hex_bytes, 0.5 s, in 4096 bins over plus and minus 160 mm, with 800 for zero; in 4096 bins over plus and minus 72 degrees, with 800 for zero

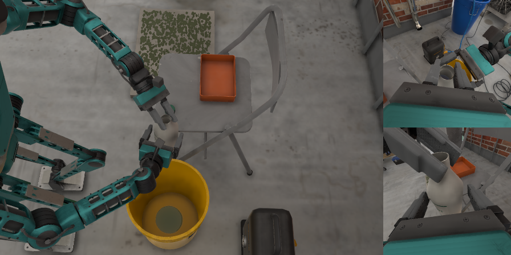R -62 1165 558, 25 38 89, 96 0 -27, 94. L -51 1094 564, 52 58 -63, -77 0 -64, 33. Camera 1807, 2 89 45, 100 -2 0

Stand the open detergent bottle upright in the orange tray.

9397F62FB8008008000006E63BE681926806729FFF
